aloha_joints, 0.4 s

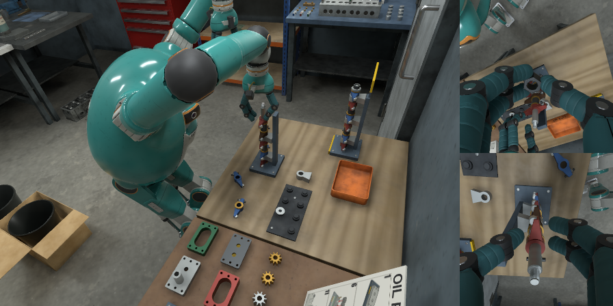R joints 152 64 -104 117 -56 77 87, 399 -103 248, 0 0 -100, -97 24 0, 24, tips 0 -21 145, 12 20 146, -12 20 147. L joints 155 60 -78 114 -41 94 131, 295 58 371, -2 0 -100, 76 65 -1, 7, tips 0 12 145, 12 -12 146, -12 -14 147. Torso joints 405. Base. Camera 431 -844 780, -14 72 -68, 99 9 -10
[2.709, 1.051, -1.369, 1.997, -0.721, 1.646, 2.286, 0.06, 0.000, 0.012, 0.145, 0.012, -0.012, 0.146, -0.012, -0.014, 0.147, 2.650, 1.125, -1.822, 2.048, -0.978, 1.335, 1.523, 0.19, 0.000, -0.021, 0.145, 0.012, 0.020, 0.146, -0.012, 0.020, 0.147, 0.405, 0.000, 0.000, 0.000]

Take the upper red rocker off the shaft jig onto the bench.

[2.709, 1.051, -1.369, 1.996, -0.722, 1.646, 2.286, 0.00, 0.000, 0.005, 0.142, 0.012, -0.007, 0.144, -0.012, -0.008, 0.145, 2.631, 1.112, -1.826, 2.049, -0.993, 1.315, 1.529, 0.19, 0.000, -0.022, 0.145, 0.012, 0.021, 0.146, -0.012, 0.020, 0.147, 0.405, 0.000, 0.000, 0.000]
